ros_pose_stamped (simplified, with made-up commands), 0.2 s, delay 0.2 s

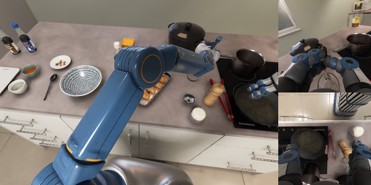R 429 -405 243, 0 0 -100, 0 100 0, 115, tips 0 -72 116, 15 70 117, -15 70 117. L 696 -218 214, 91 -32 -26, -37 -91 -17, 0, tips 0 10 107, 15 -8 112, -15 -8 112. Camera 53 13 657, 58 11 -81, 18 -98 0
right_pose: {position: {x: 0.4287, y: -0.4048, z: 0.2432}, orientation: {x: 0.000, y: -1.000, z: 0.000, w: 0.000}}
right_gripper: {position: 0.1146}
right_thumb: {thumb_x: 0.0000, thumb_y: -0.0716, thumb_z: 0.1158}
right_index: {index_x: 0.0153, index_y: 0.0704, index_z: 0.1174}
right_middle: {middle_x: -0.0153, middle_y: 0.0704, middle_z: 0.1174}
left_pose: {position: {x: 0.6956, y: -0.2178, z: 0.2136}, orientation: {x: 0.766, y: -0.205, z: 0.607, w: 0.049}}
left_gripper: {position: 0.0000}
left_thumb: {thumb_x: 0.0000, thumb_y: 0.0095, thumb_z: 0.1070}
left_index: {index_x: 0.0152, index_y: -0.0077, index_z: 0.1119}
left_middle: {middle_x: -0.0152, middle_y: -0.0076, middle_z: 0.1118}

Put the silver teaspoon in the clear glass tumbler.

right_pose: {position: {x: 0.4285, y: -0.4046, z: 0.2432}, orientation: {x: 0.000, y: -1.000, z: 0.000, w: 0.000}}
left_pose: {position: {x: 0.6951, y: -0.2247, z: 0.2129}, orientation: {x: 0.759, y: -0.232, z: 0.607, w: 0.047}}
left_thumb: {thumb_x: 0.0000, thumb_y: 0.0055, thumb_z: 0.1042}
left_index: {index_x: 0.0152, index_y: 0.0003, index_z: 0.1050}
left_middle: {middle_x: -0.0152, middle_y: 0.0008, middle_z: 0.1045}
